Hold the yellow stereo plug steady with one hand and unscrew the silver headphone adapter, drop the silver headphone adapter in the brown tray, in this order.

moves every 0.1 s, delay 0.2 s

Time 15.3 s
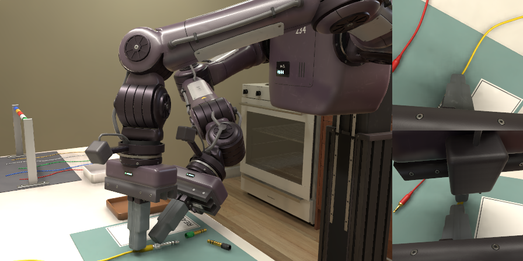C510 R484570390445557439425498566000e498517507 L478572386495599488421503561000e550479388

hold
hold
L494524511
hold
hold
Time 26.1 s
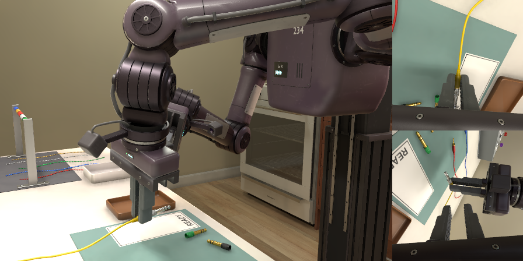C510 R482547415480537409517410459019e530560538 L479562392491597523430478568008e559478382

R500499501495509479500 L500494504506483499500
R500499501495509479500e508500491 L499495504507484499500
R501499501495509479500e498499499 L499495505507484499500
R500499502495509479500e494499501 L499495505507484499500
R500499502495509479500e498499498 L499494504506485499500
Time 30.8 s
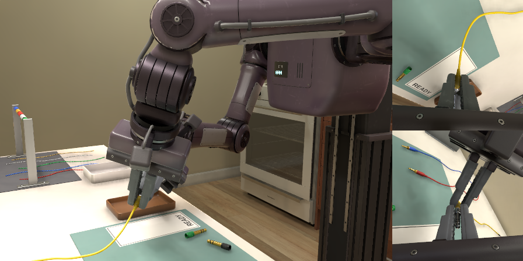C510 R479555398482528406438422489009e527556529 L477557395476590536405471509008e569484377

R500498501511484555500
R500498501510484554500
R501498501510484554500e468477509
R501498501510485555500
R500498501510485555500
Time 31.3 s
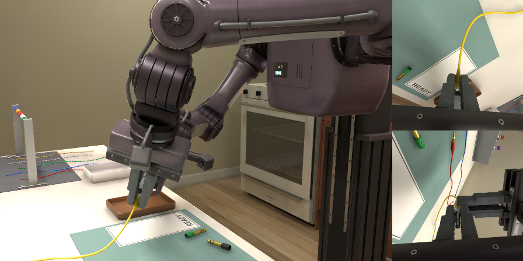C510 R479555399483528405551420467009e505546539 L477557395476590536405471509008e569484377

R500499501511484554500
R500498501511484555500e475470500
R500498501510484555500
R500498501510484554500
R501498501510485554500e482469494
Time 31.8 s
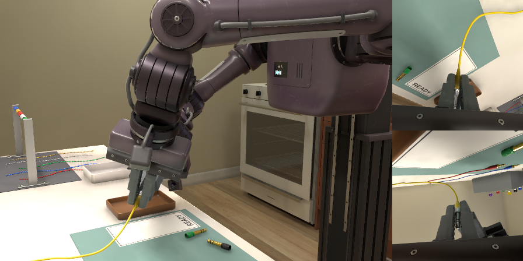C510 R478555399482528406598504483009e494534541 L478557395476590536405471510008e569484377

R501498501510484555500
R501498501511484555500
R501499501510484555500
R501499501510484555500e491467487
R501499501510485554500
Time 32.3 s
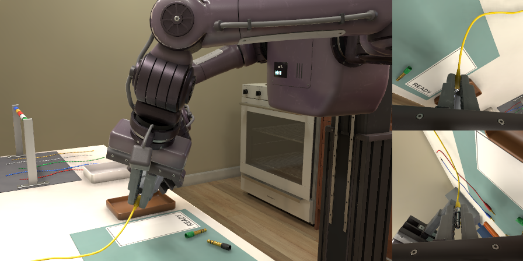C510 R478555399482528406544588518009e484517539 L478557395476590536405471510008e569484377

R501498501510485554500
R501498501511484555500
R501499501511484555500e501468478
R500499501510484554500e503474482
R500499501511484554500e502489490
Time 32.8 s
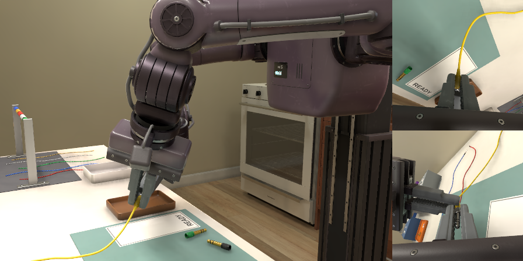C510 R479555399482527406432566532009e481496529 L478557395476590536405471510008e569484377

R500499502511484555500e501497496
R501499502510484555500e500504500 Le496502501
R501498502510484555500e500504500
R501499503510484555500e500502499
R501499503508488542500e500502501 Le496498502
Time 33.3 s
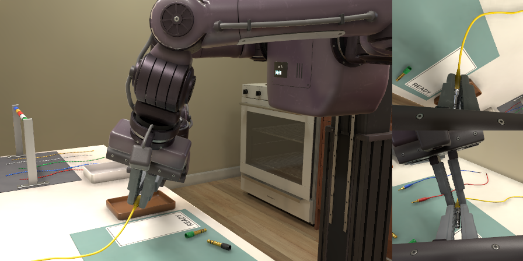C510 R478555399482528406406466508009e481492527 L477557395476590536405471510008e569484377

R501498503504495520500e499506502
hold
hold
R500498503
hold
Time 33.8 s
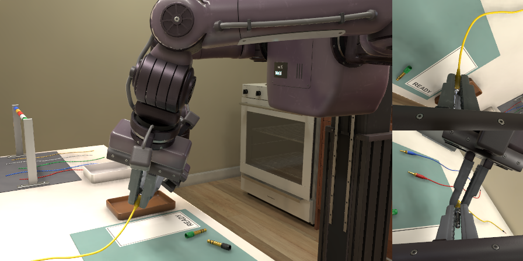C510 R479555399482528406427432494009e481493528 L478557396476590537405471510008e569484377

hold
R500499501499500499510
R499499500499500499508
R499499500500500500500
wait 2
R501499502499501496500
R501499501495507476500
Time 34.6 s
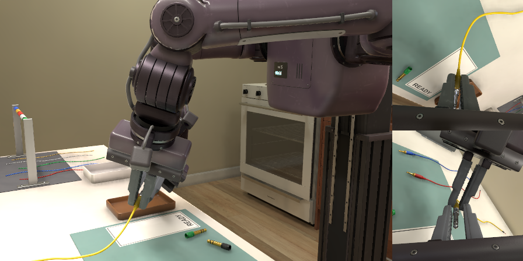C510 R478555399482527406427432494017e481493528 L478557395476590536405471510008e569484377

R501500501491513455500
R501500502490516447500
R501499502489516446500
R501499501489516445500
R500499501489516445500
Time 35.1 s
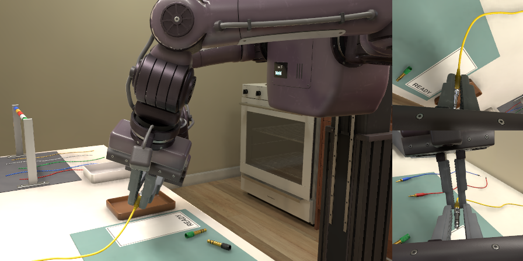C510 R478555399482528406402494517017e481508535 L478557395476590536405471510008e569484377

R500499502489516446500e510530508
R500499502489516446500
R501498501489516446500
R501499501489516446500
R501499501489516445500
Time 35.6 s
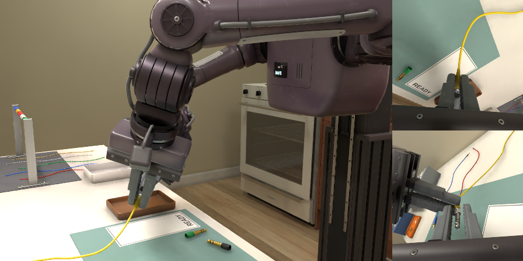C510 R478555399482527406447578533017e486522540 L478557395476590536405471510008e569484377

R501499501489516445500
R501499501489516446500
R501499501489516446500e522523495
R500499502489516446500
R500499501489516445500
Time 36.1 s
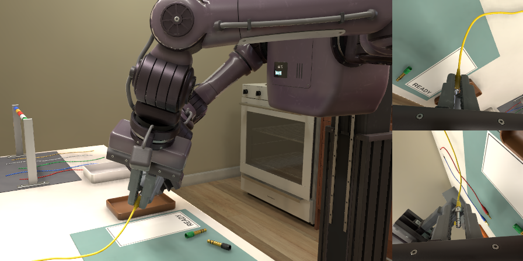C510 R479555399482527406552584515017e497539541 L478557395476590536405471510008e569484377

R501500501489516445500
R501499501489515446500
R501498501489515446500
R500499501489516446500
R501499501489516446500
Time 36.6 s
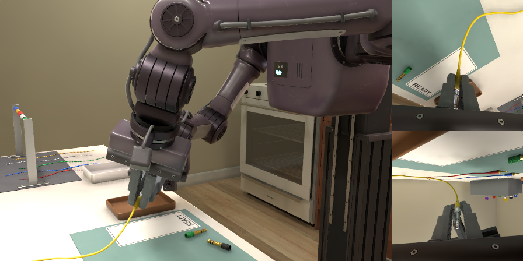C510 R479555399482527405598495480017e513551537 L478557395476590536405471510008e569484377

R501499501490516446500e530507480
R500499502490516445500e514502489
R500499502489516445500e501499497
R500499501489516446500e497499499
R501499501489516446500e499499498
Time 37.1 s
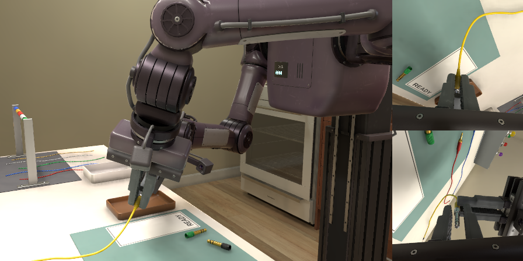C510 R479555399482528406533411468017e529557528 L478557395476590536405471510008e569484377

R501499501489516445500e499499498
R501498501490515449484e497498499
R501499501494509469500e496498500
R500499501497503490500
hold
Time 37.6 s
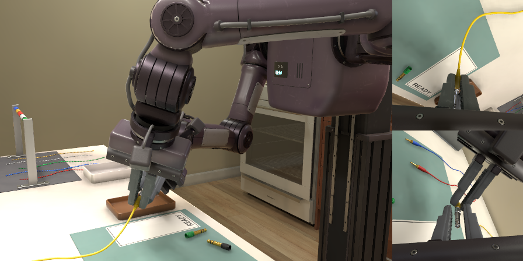C510 R479555399482528406429430493017e529557528 L478557395476590536405471510008e569484377

R500499502500500500500
hold
hold
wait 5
R501499501501499504500
R501499501504493524500
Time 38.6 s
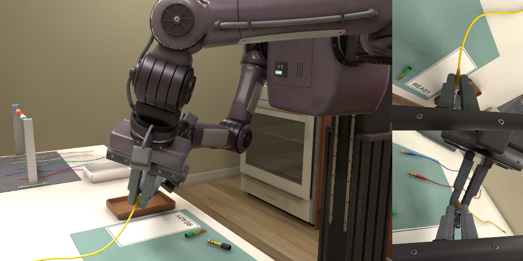C510 R478555399482527405426433494009e529557529 L478557395476590536405471510008e569484377

R500498502508487544500
R500498502510485553500e462487517
R500498502511484555500
R501499502511484555500
R501498501510484554500
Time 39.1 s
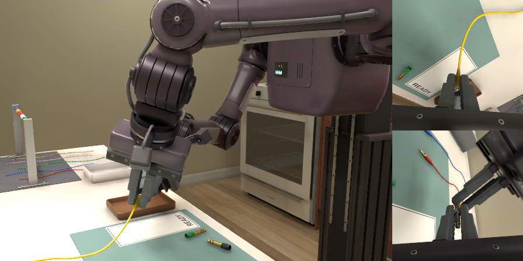C510 R478555399482527405476406477009e518554534 L478557395476590536405471510008e569484377

R501498501510484554500e468476508
R501498502510484555500
R500499502510484555500
R500499501510484555500e475472501
R501498501511485555500
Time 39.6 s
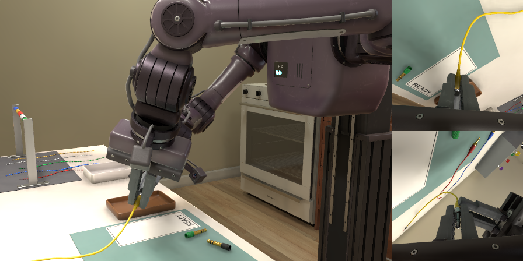C510 R479555399482527405576443469009e500542541 L478557395476590536405471510008e569484377

R501498502511485554500
R501498502510484554500
R500499501510484555500e483469493
R500499501510484555500
R501498501511484554500
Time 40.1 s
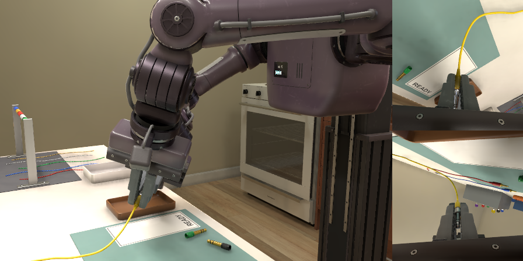C510 R479555399482527405589545496009e488527541 L478557395476590536405471510008e569484377

R501498502511485554500e490468488
R501498502510485555500
R501499501510484555500
R501499501510484554500e497467482
R500498501510484554500
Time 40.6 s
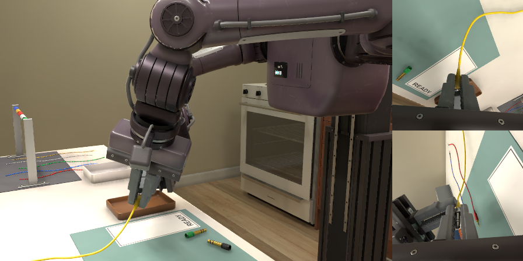C510 R479555399482527406491595529009e481506534 L478557395476590536405471510008e569484377

R500498501511484555500
R500498502511484555500e502483489
R501499502510484555500e501497494
R500499503510484555500e500501497
R500498503510484555500e500499497
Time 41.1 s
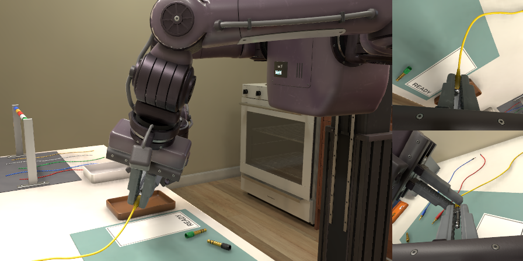C510 R479555399482528406412539528009e481493528 L478557395476590536405471510008e569484377

R501497503510484555500e500500499
R501498503509486551500e500504501
R501499503506491531500e499508503
R501499504502497510500
hold
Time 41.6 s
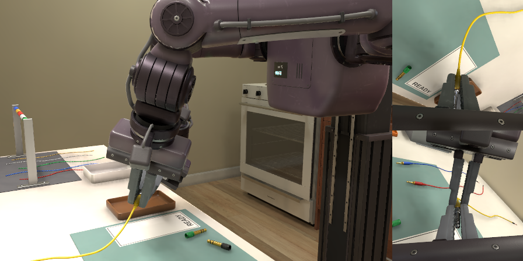C510 R479555399482527406421439498009e481492527 L478557395476590537405471510008e569484377

hold
R501498503
hold
R501498503499500500510
R500499501499500500508
R500499500
R500499500
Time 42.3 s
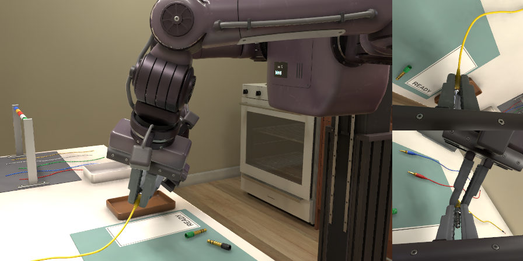C510 R479555399482527405427432494009e481493528 L478557396476590537405471510008e569484377

R501500501500500499500
hold
R501499502499501496500
R501499501495507476500
R501499501491513455500
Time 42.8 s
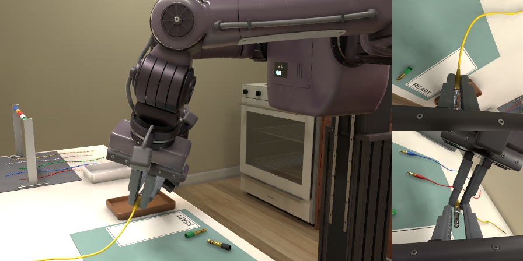C510 R478555399482527405426433494017e481493528 L478557395476590536405471510008e569484377

R500500502490516447500
R500499502490516446500
R501499501489516446500
R501499501489516446500
R501499501489516445500
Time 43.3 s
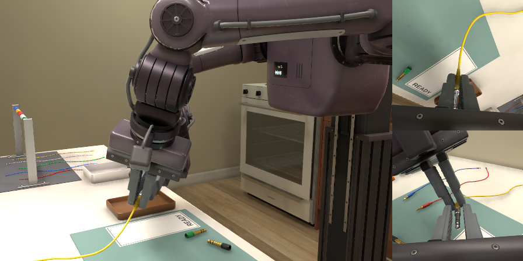C510 R478555399482528406407526525017e482511537 L478557395476590536405471510008e569484377

R500499502489516445500
R500499502489516446500
R501499501489516446500e516528502
R502499501489516446500
R501499501489516445500
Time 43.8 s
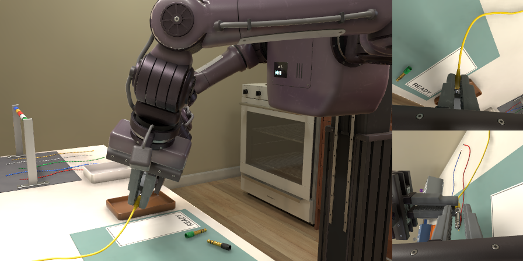C510 R478555399482528406477592531017e488526541 L478557395476590536405471510008e569484377

R500499501489516445500
R500499501489516446500
R501499501489516446500
R501499501489516446500e525521491
R501499501489516445500
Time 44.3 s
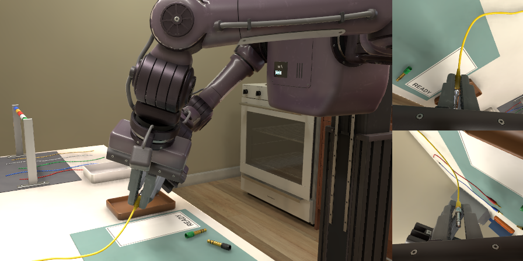C510 R478555399482527406576565504017e500542541 L478557395476590536405471510008e569484377

R501499501489515445500
R501499501489515446500
R500499501490516446500
R501499501490516446500
R501499501489516446500e531507480
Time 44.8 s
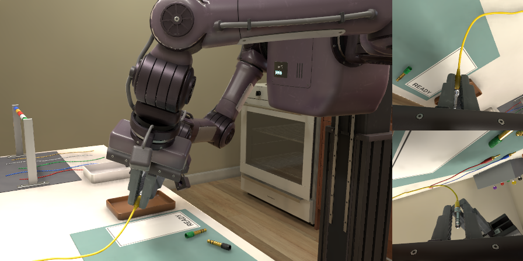C510 R478555399482528406584454471017e521555533 L478557395476590536405471510008e569484377

R500499502489516446500e515502489
R500499502489516445500e501499497
R500499501489516445500e498499499
R501499501489516446500e499499497
R501498501489516446500e499499498
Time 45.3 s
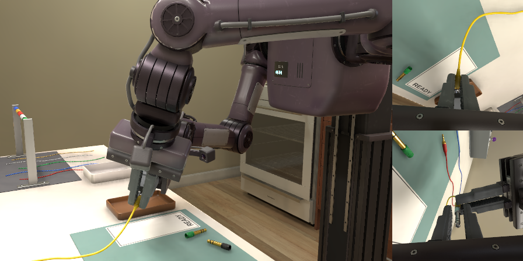C510 R478555399482527405501404472017e529557529 L478557395476590536405471510008e569484377

R501498501490515449484e497499499
R501499501494509468500e496499500
hold
hold
hold
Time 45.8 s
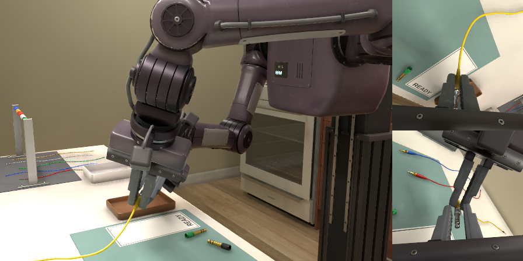C510 R479555399482528406426433494010e529557529 L478557395476590536405471510008e569484377

hold
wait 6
R500499502500499504500
R500499502504493523500
R500498501509487544500
R500498502510485553500e462486517
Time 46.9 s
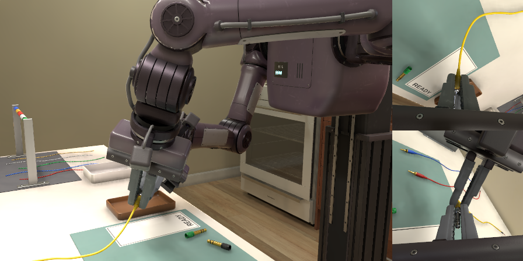C510 R479555399482527405438422489009e526556530 L478557395476590536405471510008e569484377

R500499502510484554500
R501499501510484555500
R501498501510484555500
R501498501511484554500e468476508
R500498501511485554500
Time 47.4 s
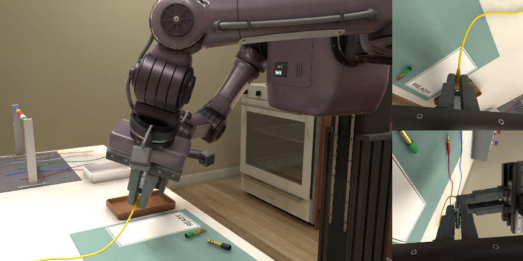C510 R479555399482527405531410468009e511550538 L478557395476590536405471510008e569484377

R500499502510484555500
R500499502510484555500e474472502
R501498501510484555500
R501498501511484554500
R501498501510485554500
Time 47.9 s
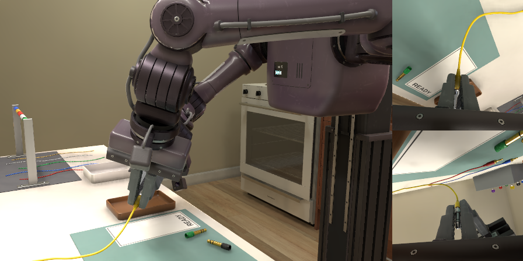C510 R479555399482527405598493480009e495536542 L478557395476590536405471510008e569484377

R501498501510484555500e483469494
R501499501511484555500
R500498501510484554500
R501499501510484554500e490468488
R501498501510485555500
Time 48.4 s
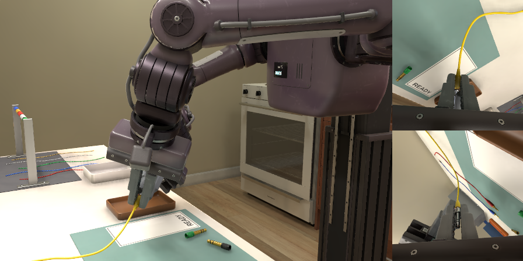C510 R479555399482528406554583514009e485520539 L478557395476590536405471510008e569484377

R501498501510484555500
R501499501511484555500e497467483
R500499501510484555500
R500499501510484554500
R500499502511485554500e502480485
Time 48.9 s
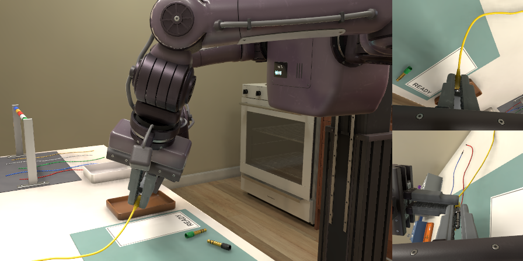C510 R479555399482527405449579533009e481501533 L478557395476590536405471510008e569484377

R501499502511485555500e501493494 Le496501501
R501498502510484555500e500502498
R500498503510484554500e501499498
R501499503511484555500e500500499 Le496501501
R501499502510485551500e500504501
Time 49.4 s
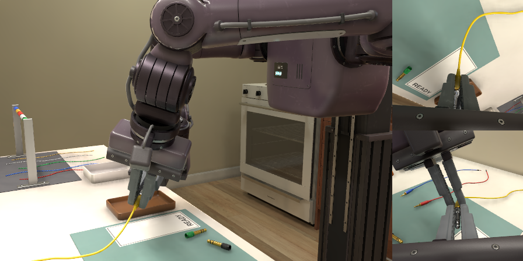C510 R479555399482527405404476511009e481492527 L478557395476590536405471510008e569484377

R501499503506491531500e499508504
R500498503502497511500
Re500504503
hold
hold
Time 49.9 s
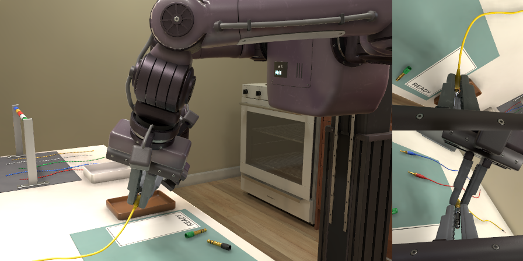C510 R479555400482528406427432494009e481493529 L477557395476590536405471509008e569484377

hold
R502498505
R502497509
R503495514
R504494518
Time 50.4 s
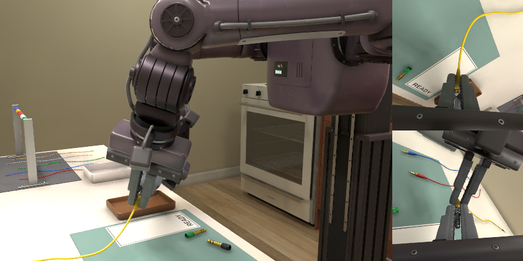C510 R479555401482528406427432494009e480493531 L478557395476590536405471510008e569484377

R504493523500501499500
R503494525501502497500
R500497521504505492500
R497500514506508489500
R495503510507510488500 L501500500498503500500
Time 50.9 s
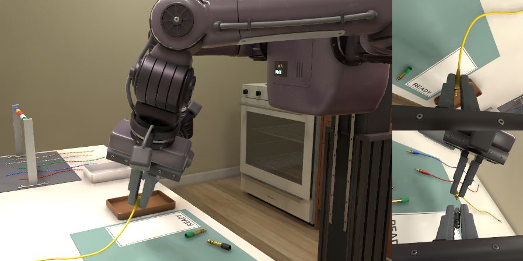C510 R480552412480530407424435495009e478490539 L478557395476590536405471510008e569484377

R495504509507510487500 L502502499497506500500
R495503510507510487500 L502503498495509500500
R495503510507510488500 L503504498493512500500
R495502510507510488500 L503504498492514500500
R495503510507510487500 L503504497491515499500
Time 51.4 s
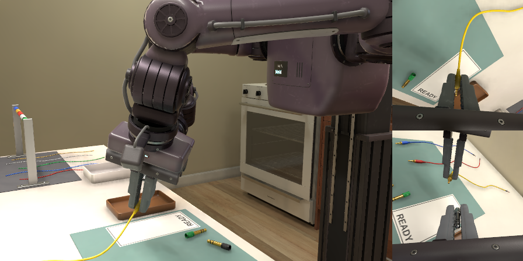C510 R477554417473549417410458505009e478487543 L478559394481593532407472525008e566483378

R495503510507510487500 L504505497491515499500
R495503510507510488500 L503505497491515500500
R496502510507510488500e501496493 L503505496491515500500
R497502510507510487500e501496492 L503505496492515499500e488492508
R497502510507510487500e501498492 L503504496492514499500
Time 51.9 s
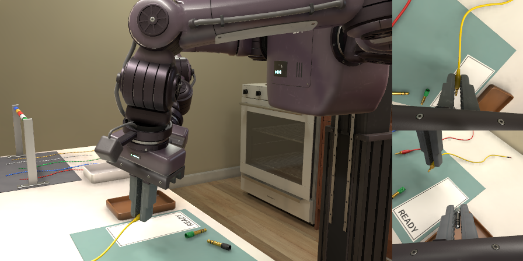C510 R474556422472564429404477517009e478487543 L479562392489597522417479552008e561480380

R497504510507510487500e501500491 L503504497491515500500
R496507510507510488500e501502490 L503505497491515500500
R498510509506509489500e501505491 L503505496491515500500
R499521506504505493500e501509492 L502505496492515500500
R500529503502502497500 L502505497492514500500
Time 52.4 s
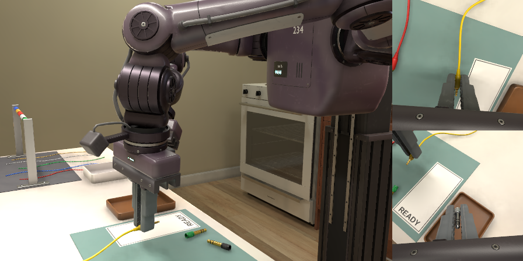C510 R472560427478580445407498536009e479486538 L481565388495600507438491578008e557476384

R500524502 L502510498493511500500
R501515502 L502515499496508500500
R501506501 L502514500498504500500
L501510500499501500500
hold
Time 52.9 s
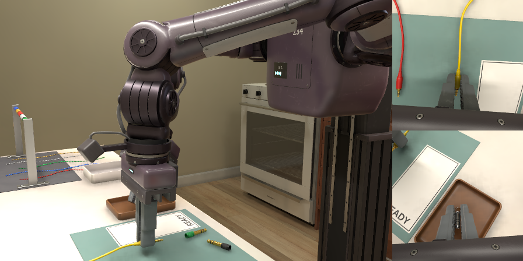C510 R472571428479582447407500537009e479491537 L481571387495600498454500589008e555477385

hold
hold
R500499502500500500516 L501500502500500500516
hold
hold
hold
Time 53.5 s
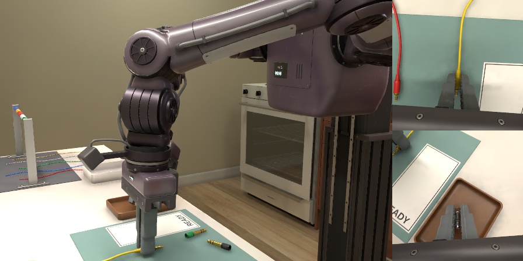C510 R472571428479582447407500537009e479491537 L481573387496600497454500589008e555478385

hold
hold
R501499501
hold
hold
